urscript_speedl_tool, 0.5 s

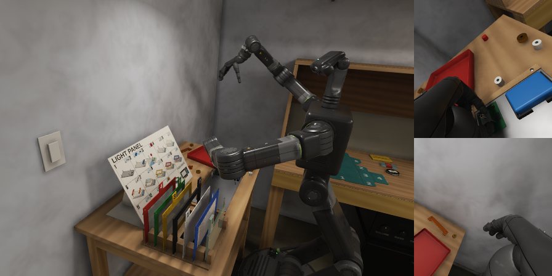R 141 182 1353, 0 100 0, -89 0 45, 96, tips 15 -12 123, 21 106 124, 4 106 125, -13 107 122, -28 104 102. L 100 630 1102, 1 100 4, -35 4 -94, 6, tips 15 -31 124, 15 -61 126, 7 -45 63, -10 -43 56, -22 -42 50. Base. Camera 656, 2 37 93, 100 -6 0

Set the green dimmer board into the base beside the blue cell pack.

speedl(in_tool([0.000, 0.000, 0.000, 0.00, 0.00, 0.00]), a=5) # right
rq_move(0) # right
set_thumb([0.000, 0.000, 0.000]) # right
set_index([0.000, 0.000, 0.000]) # right
set_middle([0.000, 0.000, 0.000]) # right
set_ring([0.000, 0.000, 0.000]) # right
set_little([0.000, 0.000, 0.000]) # right
speedl(in_tool([0.000, 0.000, 0.000, 0.00, 0.00, 0.00]), a=5) # left
rq_move(212) # left
set_thumb([-0.004, 0.040, 0.006]) # left
set_index([-0.004, -0.043, 0.009]) # left
set_middle([0.000, -0.001, 0.003]) # left
set_ring([0.000, 0.000, 0.000]) # left
set_little([0.000, 0.000, 0.000]) # left
set_base([0.000, 0.000, 0.000])
